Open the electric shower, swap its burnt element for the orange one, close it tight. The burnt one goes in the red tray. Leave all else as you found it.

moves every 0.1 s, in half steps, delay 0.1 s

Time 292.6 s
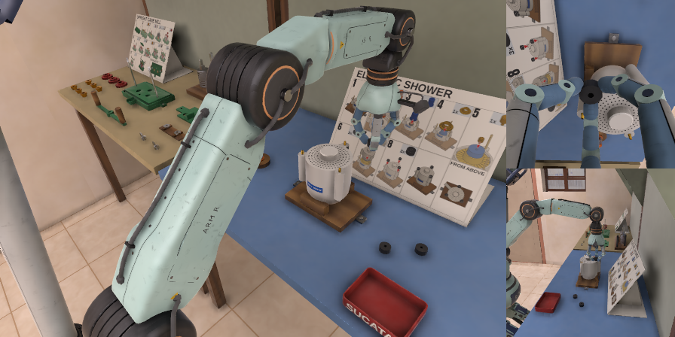C536 R559612415499600500402499480019t500482646i516509646m485509645e495543358

R555582423498558499500t500519490i477486485m523487485
R549590434498558499500t500520489i476485484m524487484
R537598448498558499500
R525600463498556499500
R511598483498548499500
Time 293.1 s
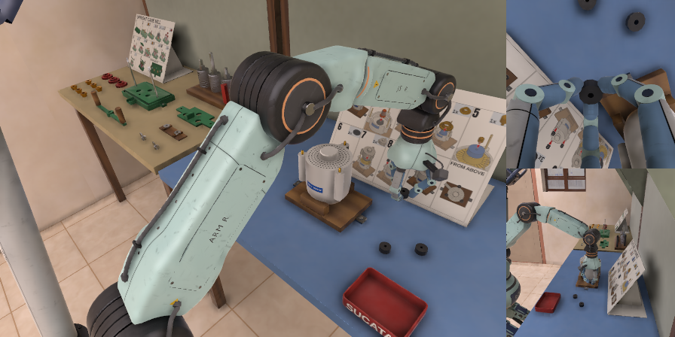C536 R572636396499600500406499535019t500483646i516509646m485509645e502545353

R502592494500536500500
R500572500501520498500
R500546500
R500526500
R500518500t500514493i482489489m518490489
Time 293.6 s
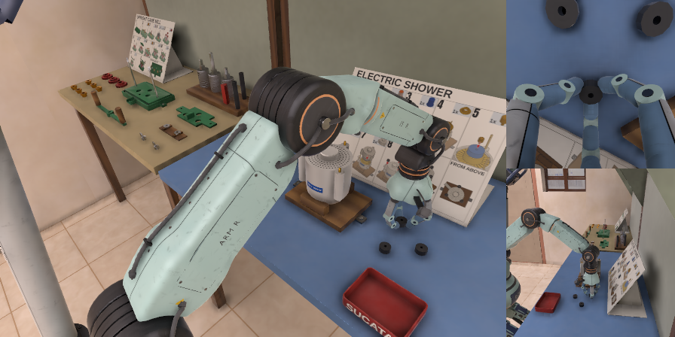C536 R573655395500600500417500555019t500483646i516509646m485509645e508552355

Rt500514494i483490490m517490490
hold
hold
Rt500511495i487492493m513493493
R500500500500498500500t500504498i495497498m505498498
Rt500499500i501500500m499501500
